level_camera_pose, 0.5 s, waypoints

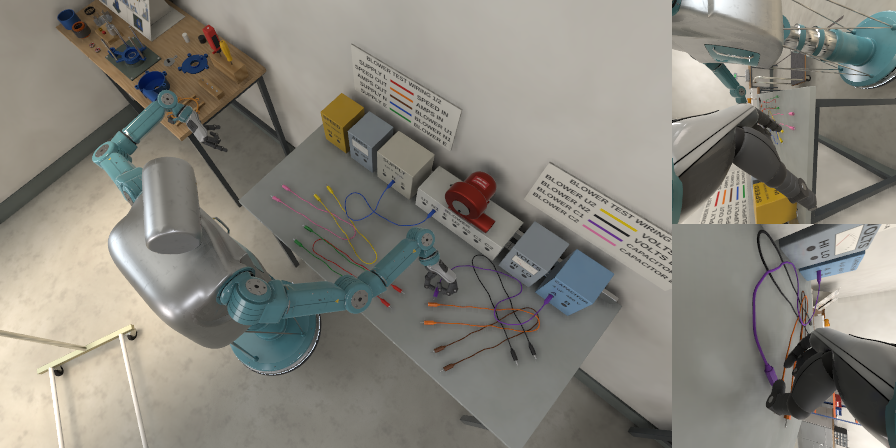R 199 1339 338, -22 82 -53, 93 0 -38, 12, tips 17 27 107, 17 67 108, 6 43 74. L -573 1213 933, 60 77 23, -36 0 93, 72, tips 15 12 123, 15 -105 124, 6 -44 74. Base. Camera 1358, -10 91 41, 99 11 0
R550835334478582447593500462012t500500500i500500500m500500500 L357803483560577523464500593072t500500500i500500500m500500500 B500500500

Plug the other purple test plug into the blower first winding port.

R549840334478582447592500461013t501500500
